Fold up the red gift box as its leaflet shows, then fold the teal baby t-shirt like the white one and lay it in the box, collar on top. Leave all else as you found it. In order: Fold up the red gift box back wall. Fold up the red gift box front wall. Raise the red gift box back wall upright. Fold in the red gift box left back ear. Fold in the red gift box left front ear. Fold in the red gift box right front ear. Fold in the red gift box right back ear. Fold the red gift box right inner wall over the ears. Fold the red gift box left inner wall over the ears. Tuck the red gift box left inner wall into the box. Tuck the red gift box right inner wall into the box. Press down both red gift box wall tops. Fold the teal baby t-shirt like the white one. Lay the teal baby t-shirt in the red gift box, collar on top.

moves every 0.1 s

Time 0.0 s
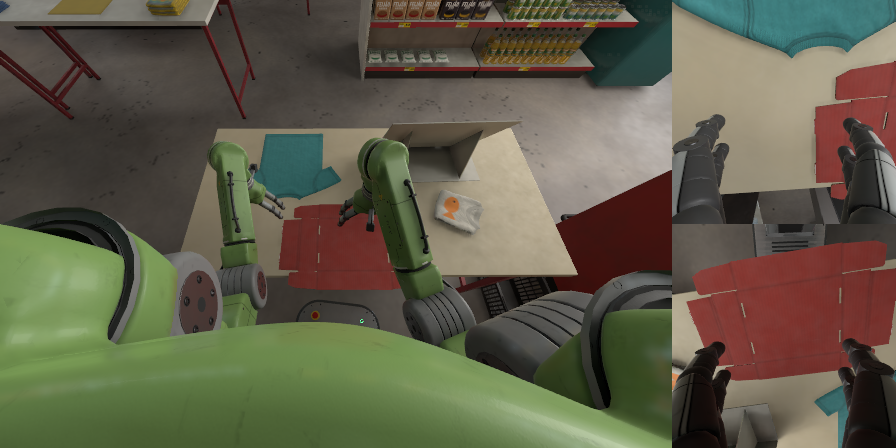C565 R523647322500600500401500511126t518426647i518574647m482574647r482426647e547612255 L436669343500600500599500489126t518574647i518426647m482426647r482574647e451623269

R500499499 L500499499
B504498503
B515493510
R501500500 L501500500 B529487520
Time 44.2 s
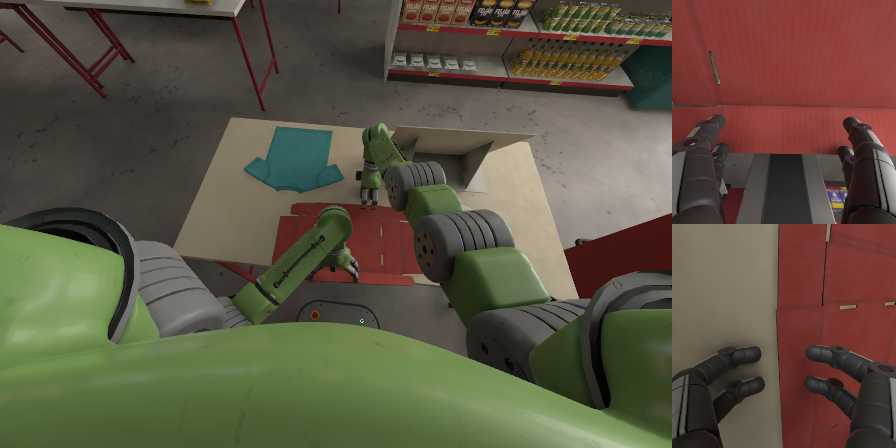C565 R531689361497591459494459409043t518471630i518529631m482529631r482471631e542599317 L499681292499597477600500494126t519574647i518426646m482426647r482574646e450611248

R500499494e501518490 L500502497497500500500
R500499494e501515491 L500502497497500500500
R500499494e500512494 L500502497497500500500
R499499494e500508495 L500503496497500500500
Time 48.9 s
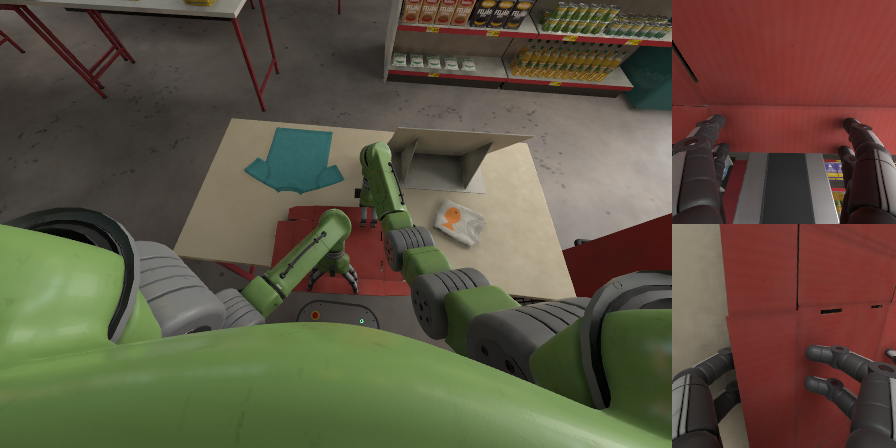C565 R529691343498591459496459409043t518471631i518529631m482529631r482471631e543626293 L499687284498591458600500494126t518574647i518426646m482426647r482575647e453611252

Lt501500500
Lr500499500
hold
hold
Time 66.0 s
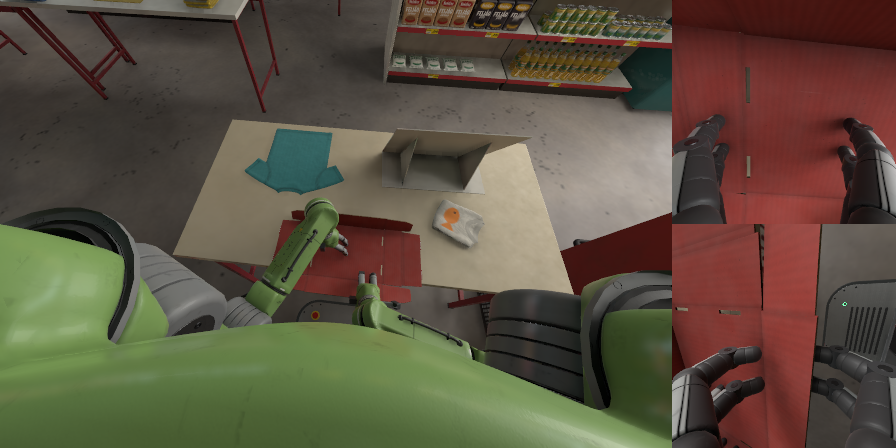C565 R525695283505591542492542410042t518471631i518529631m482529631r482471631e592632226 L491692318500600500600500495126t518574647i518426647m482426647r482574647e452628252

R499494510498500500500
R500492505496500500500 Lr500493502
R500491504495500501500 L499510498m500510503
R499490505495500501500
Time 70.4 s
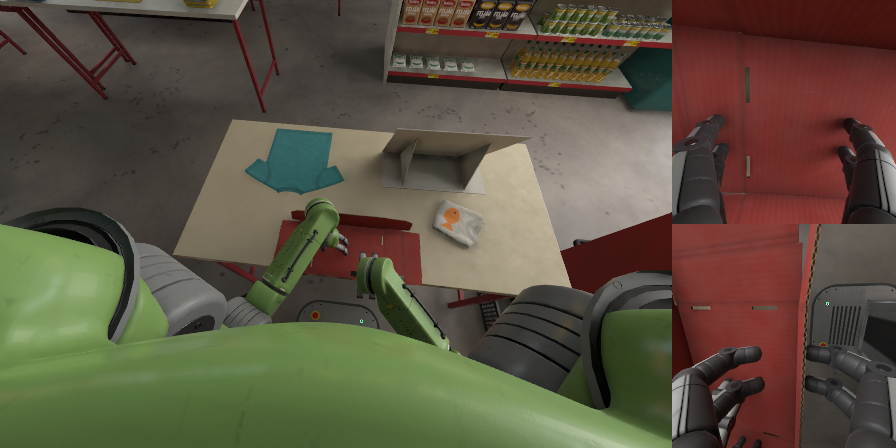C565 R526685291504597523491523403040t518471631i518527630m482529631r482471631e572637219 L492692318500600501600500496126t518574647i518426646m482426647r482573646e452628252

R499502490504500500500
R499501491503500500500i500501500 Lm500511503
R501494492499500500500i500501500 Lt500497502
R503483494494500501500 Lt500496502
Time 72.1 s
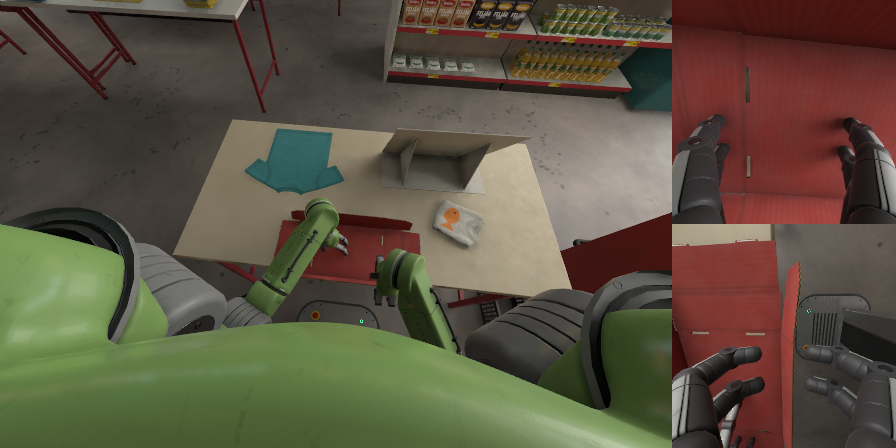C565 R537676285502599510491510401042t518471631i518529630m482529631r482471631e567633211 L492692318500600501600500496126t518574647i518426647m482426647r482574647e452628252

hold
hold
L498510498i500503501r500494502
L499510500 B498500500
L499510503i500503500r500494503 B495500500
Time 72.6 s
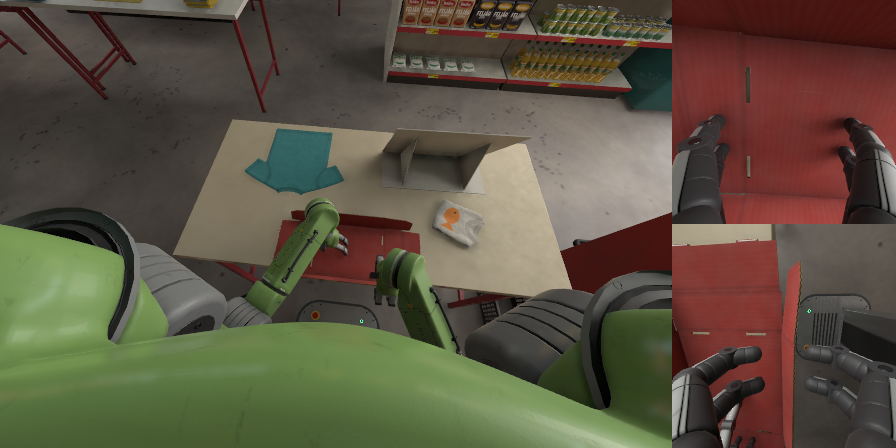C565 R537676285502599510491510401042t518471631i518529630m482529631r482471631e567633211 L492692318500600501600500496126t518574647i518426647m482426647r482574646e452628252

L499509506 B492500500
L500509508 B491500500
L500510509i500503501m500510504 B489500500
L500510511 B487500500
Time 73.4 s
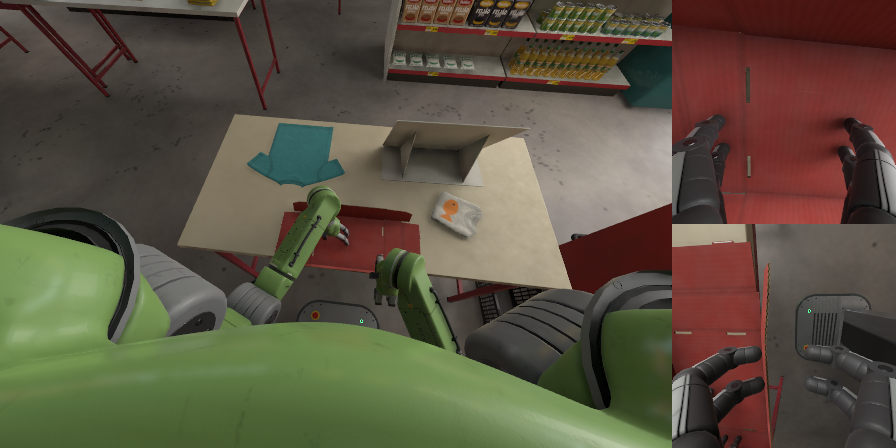C565 R537676285502599510491511401042t518471631i518529630m482529631r482471631e567633211 L493692328500600500600500496126t518574647i518426646m482426647r482574647e457628260

L500510513 B484500500
L500510512m500510503 B485500500
L500510511m500509503 B486500500
L500510510 B488500500
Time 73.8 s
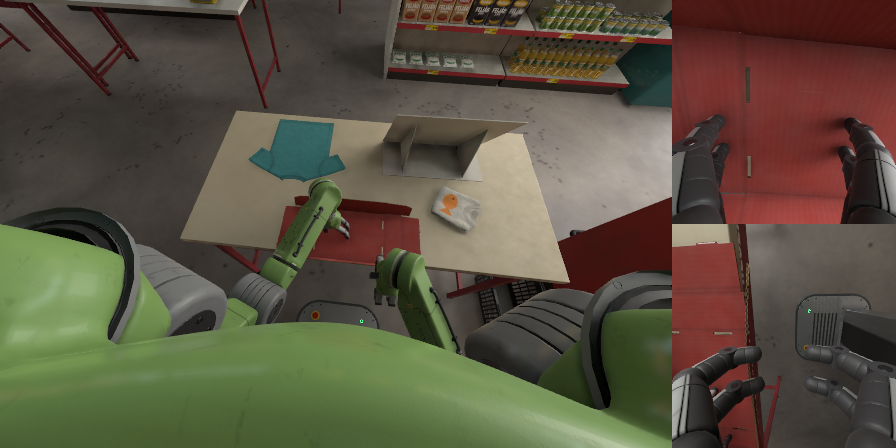C565 R537676285502599510491511401042t518471631i518529630m482529631r482471631e567633211 L493692334500600500600500495126t519574647i518426646m482426647r482574646e459628265

L500510507i500502502 B490500500
L500510505 B492500500
L499510503 B494500500
hold
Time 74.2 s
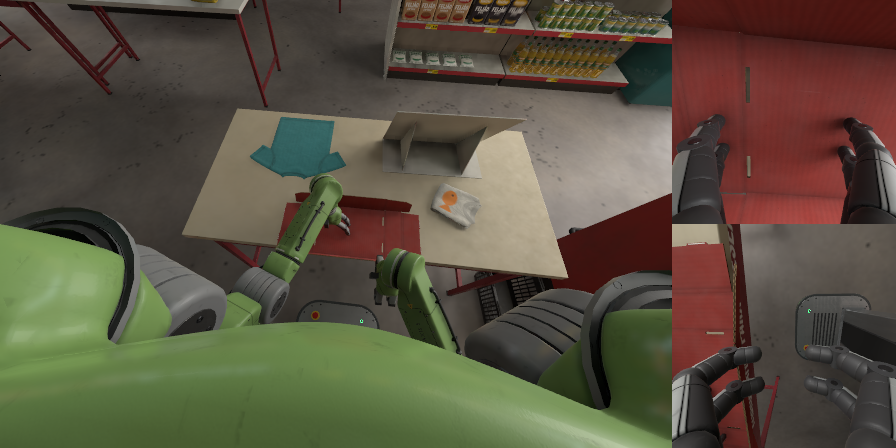C565 R537676285502599510491511401042t518471631i518529630m482529631r482471631e567633211 L494692337500600501600500495126t519574647i518426647m482426647r482574647e460627268

Lm500509503
hold
hold
L498511497i500503500
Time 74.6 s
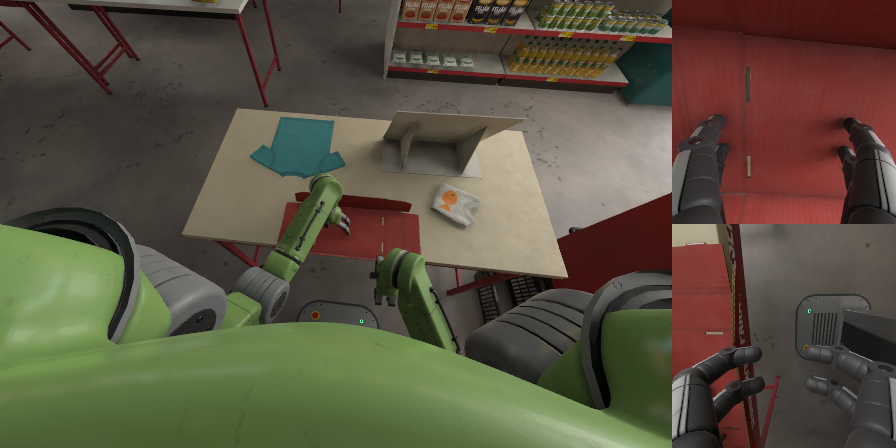C565 R537676285502599510491510401042t518471631i518529630m482529631r482471631e567633211 L494692337500600501600500495126t519574647i518426647m482426647r482574647e460627268

hold
hold
R502500501
R512501499499500499500 Lm500508503
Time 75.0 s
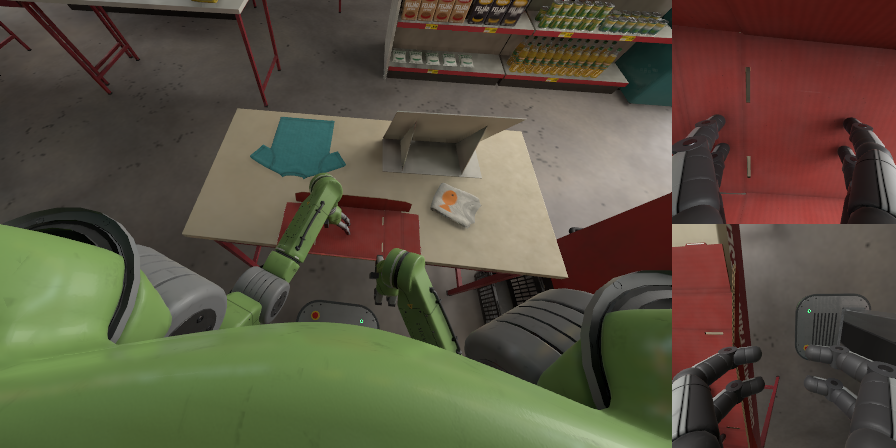C565 R537676285502599510491511401042t518471631i518529630m482529631r482471631e566633211 L494692338500600501600500496126t519574647i518426646m482426647r482574647e460627268

R524501496498500498500 L499510497r500494503
R530502494497501497500
R531503494497501497500
R531505494497500496500
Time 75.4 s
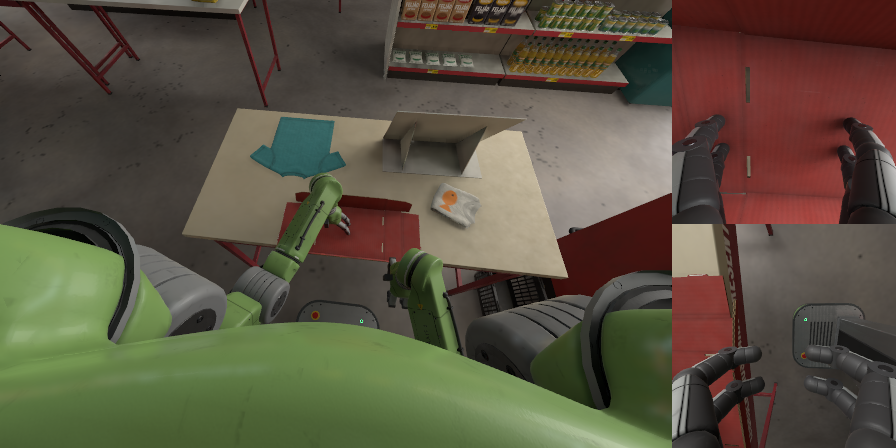C565 R548677282505600507490507401042t518471631i518529630m482529631r482471631e559631204 L494692338500600500600500496126t519574647i518426646m482426647r482574647e460627268

R531507495497500496500 Lr500494502
R530511495496501495500
R527516496495501495500
R518523498495501495500 Lt499498501
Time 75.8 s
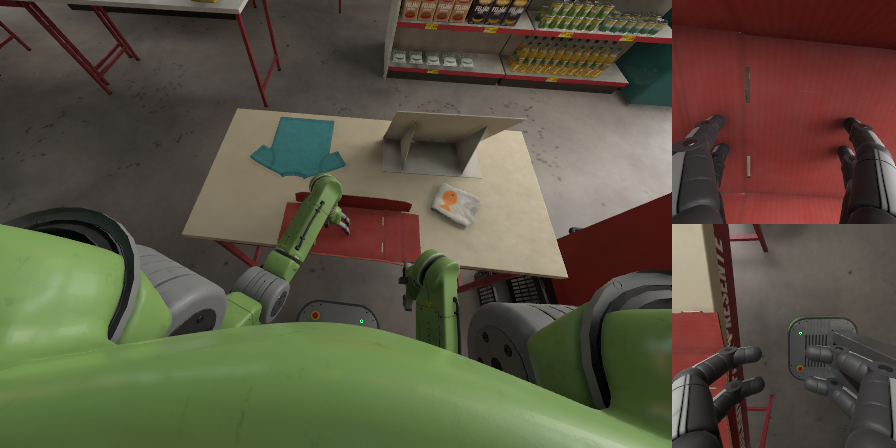C565 R561681280511599502490503401042t518471631i518529630m482529631r482471631e549630203 L494692338500600500600500496126t519574647i518426646m482426647r482574647e460627268

R509526501497500496500 Lr500494502
R504518512498500497500
R503507522 Li500502502
R503500525
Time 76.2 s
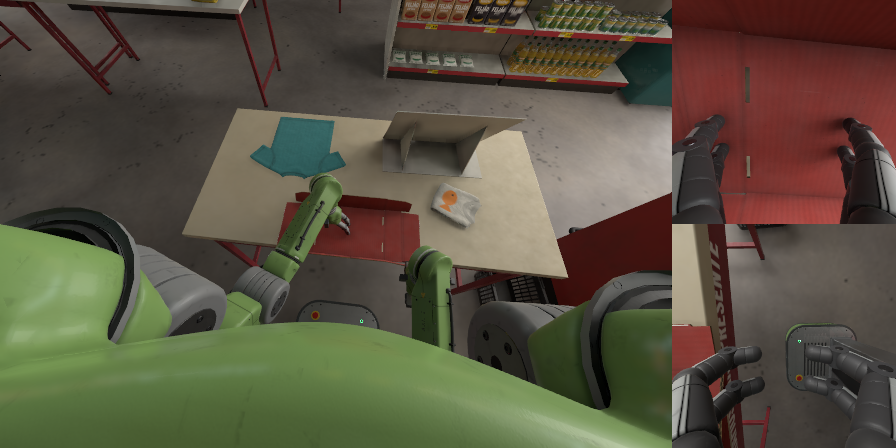C565 R564688284514599498490499401042t518471631i518529630m482529631r482471631e549634209 L494692338500600501600500496126t518574647i518426646m482426647r482574647e460627268

R502500522 Li500503502
R501500520501500501500 L498511497t500499500m500508502r500495501
R499501518
R497501518500500501500
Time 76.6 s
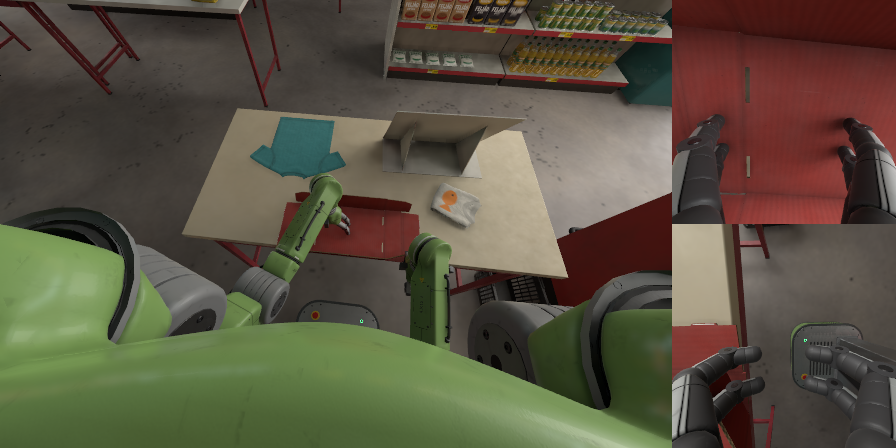C565 R564688292514599499489500401042t518471631i518529630m482529631r482471631e550636217 L494692338500600501600500496126t518574647i518426647m482426646r482574646e460628268

R495500519500500501500
R494500518500500501500 Lm500508503
R492500517500500501500r500499500 Li500504501
R490501516500500502500
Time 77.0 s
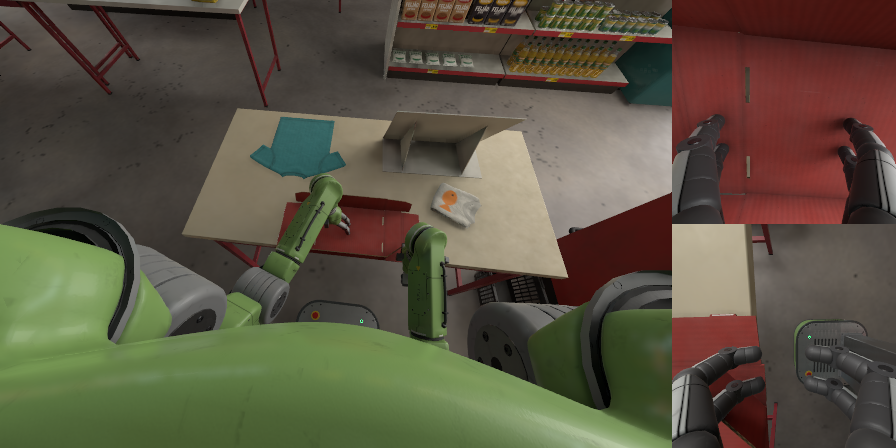C565 R562688299512599499490500401042t518471631i518529630m482529631r482471630e551638224 L494692338500600501600500496126t518574646i518426647m482426646r482574646e460628268

R489501515500500504500 Lr500495503
R487501514500500505500 Lt500498501i500504501m500508504
R486501513500500504500
R485501511500500504500 Lt500497501
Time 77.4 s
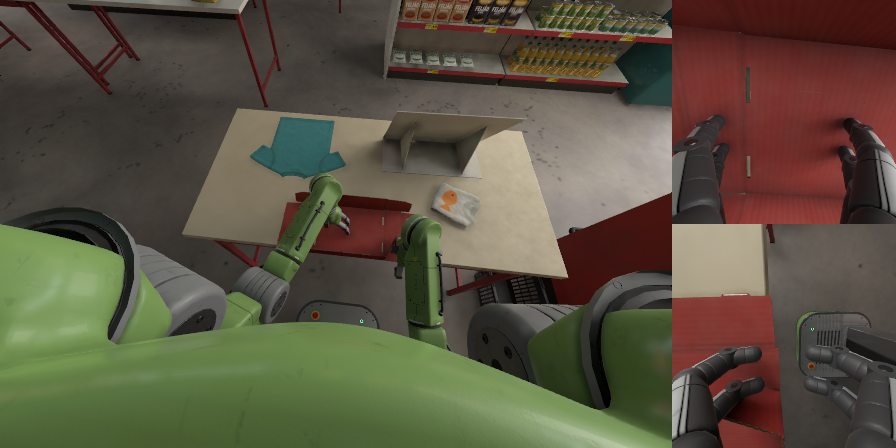C565 R557689304507600499490500401042t518471631i518529630m482529631r482471631e552639229 L494692338500600501600500496126t518574647i518426646m482426647r482574647e460627268

R484501509500500505500 Lm500508503
R485501507501500505500
R487501505501500504500
R488500503
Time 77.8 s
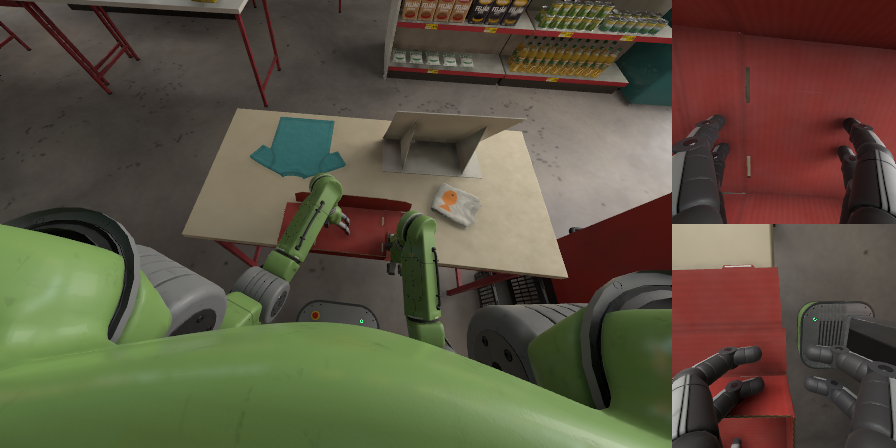C565 R550689307501600500489500401042t518471631i518529630m482529631r482471631e552640231 L494692337500600500600500496126t518574647i518426646m482426647r482574647e460627268

R488500502 Lm500508502
R487500503 Lt500497501
R486500504r500500501 Lt500496501r500495501
R485500504 Lt500496502
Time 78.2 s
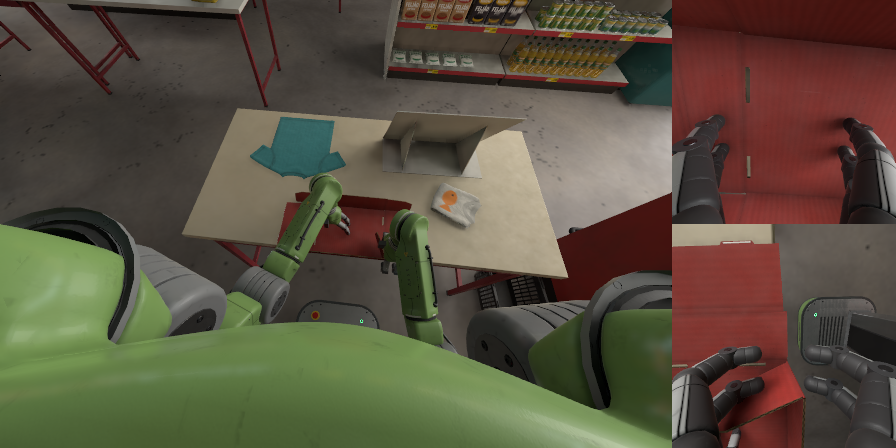C565 R545689308500600500489500401042t518471631i518529630m482529631r482471631e553640233 L494692338500600500600500496126t518574646i518426646m482426646r482574647e460627268

R485500504 L498510497
R486500504
R488500503 Lm500508503
R492501501
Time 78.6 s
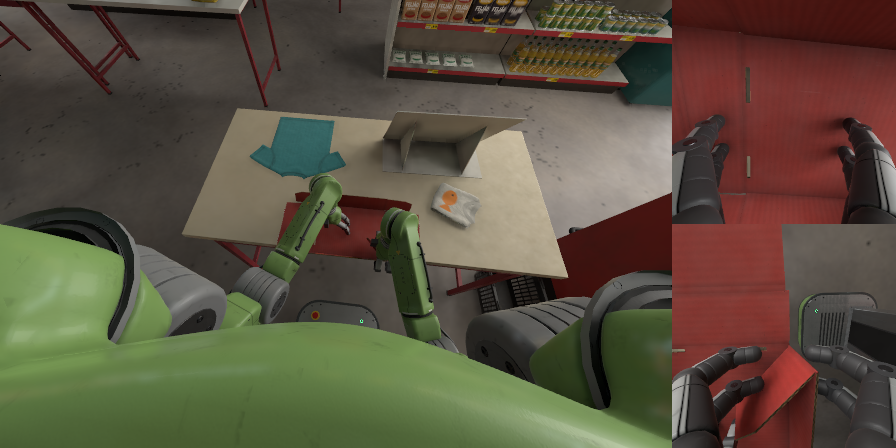C565 R540689309501600500489500401042t518471631i518529630m482529631r482470631e553640235 L494692337500600501600500496126t518574647i518426646m482426646r482574646e460627268

Rr500500499
hold
R500500501 Li500503502
Rr500501500 Lr500496502
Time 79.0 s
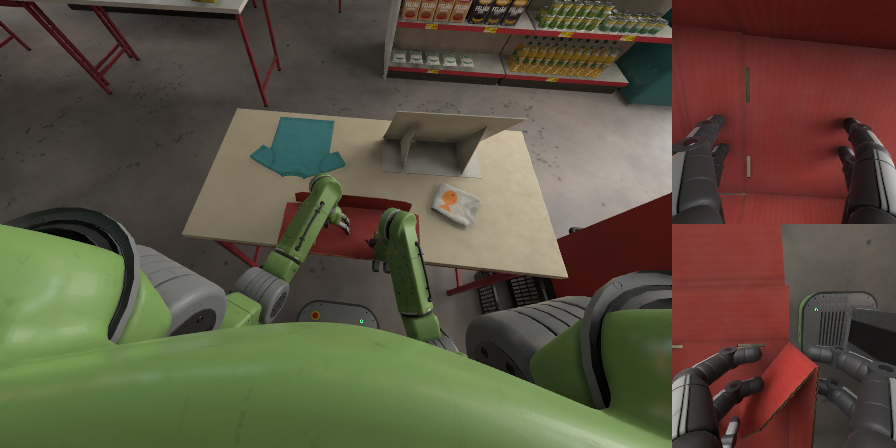C565 R539689309500600500489500401042t518471631i518529630m482529631r482470631e553640235 L494692337500600501600500496126t518573647i518426646m482426646r482574646e460627268

Rr500501500 Lt501497501
hold
R498500501
R495500502 Li500504501m500508503
R493500502m500500499 Lm500508504
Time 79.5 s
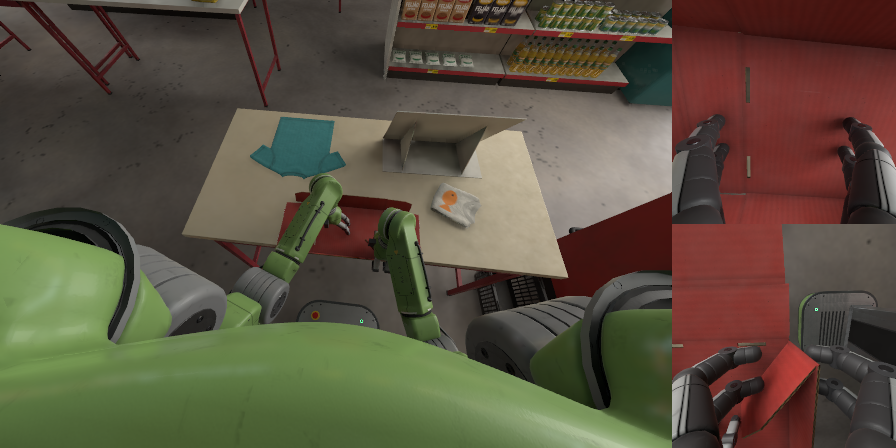C565 R538689309500600500489500401042t518471631i518529631m482529631r482471631e553640235 L494692337500600501600500495126t519574647i518426647m482426646r482574647e460628268

R493500502 Lt500497501
R494500502
R494500502
R493500501r500501499 Lt500498501
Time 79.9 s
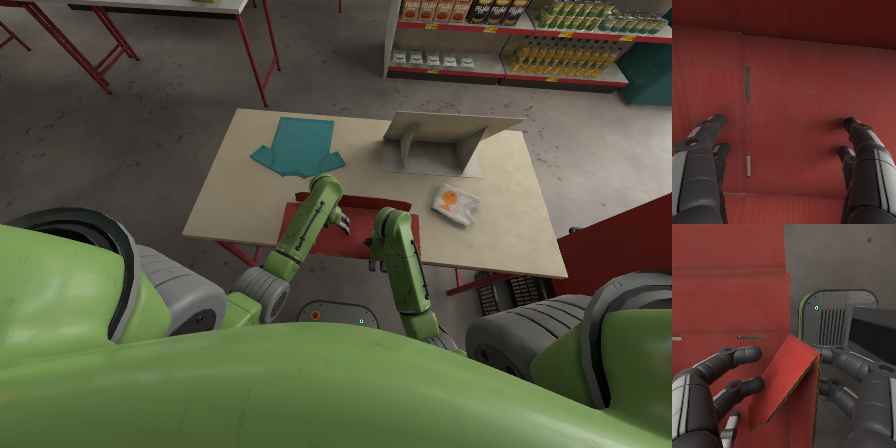C565 R536689310500600500489500401043t518471631i518530631m482530630r482471631e553641236 L494692337500600501600500495126t519574647i518426647m482426647r482574647e460627268

R493500501m500499500 Lm500508502
R493500501
R494500502r500501500 Li500503501m500507502
R494500502 Lr500495502
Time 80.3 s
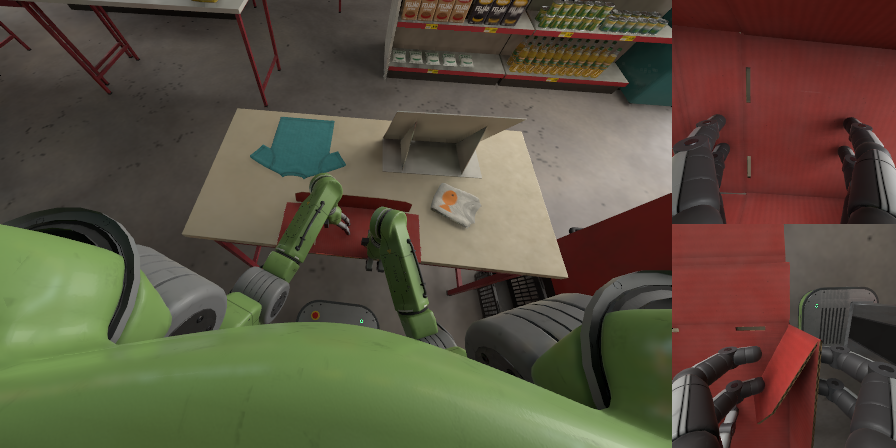C565 R533689310500600500489500401043t518471631i518530631m482529630r482471630e553641237 L494692337500600501600500496126t519574647i518426647m482427647r482574646e460627268

R494500501i500499500
R495500501
hold
hold
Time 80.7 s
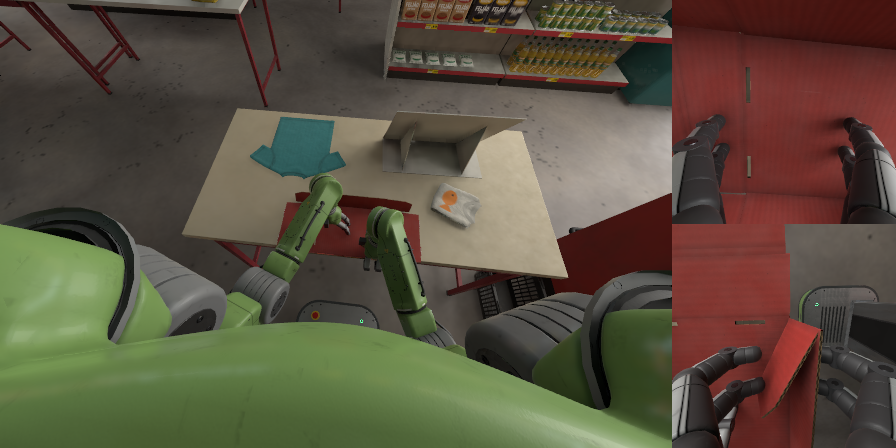C565 R532689310500600500489500401042t518471631i518529631m482529630r482472630e553641238 L494692337500600501600500496126t519574647i518426647m482426647r482574647e460627268

Rr500500501 Li500502501
R501501500
R506501500r500499501
R514500499 Lt500498500m500506502
R520500498
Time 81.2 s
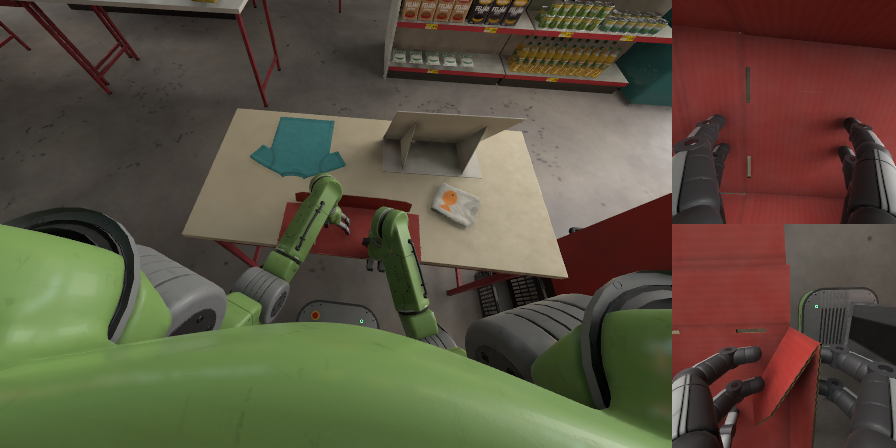C565 R535689310500600500489500401042t518471631i518529631m482529630r482471631e553641237 L494692337500600501600500496126t519574646i518426647m482426647r482574647e460627268

R523500497
R525500496r500500499 Lt499499501
R526500495
R527501495 Lt500498501
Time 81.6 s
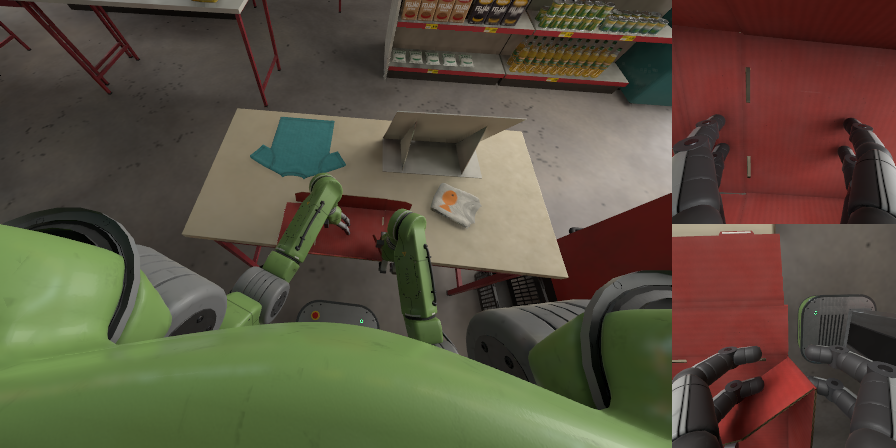C565 R546689308500600500489500401042t518471631i518529631m482529630r482470631e553640233 L494692337500600500600500496126t518574647i518426647m482426647r482574647e460627268

R526500496
R526500497
R526499498
R526488502
